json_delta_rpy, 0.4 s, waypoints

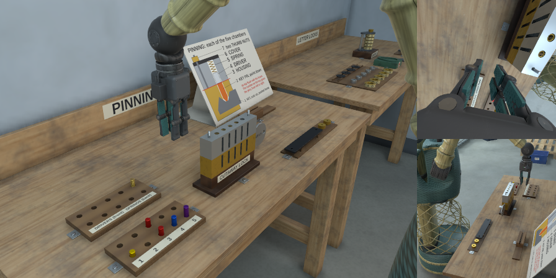R 678 -350 165, -1 -1 -100, -94 34 1, 27. Camera 303 390 564, 32 -83 -46, -94 -35 -1

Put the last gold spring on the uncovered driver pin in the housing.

{"arm": {"position": {"x": 88.2, "y": 73.7, "z": -65.3}, "rotation": {"roll": 0.2, "pitch": -0.5, "yaw": 0.5}}}
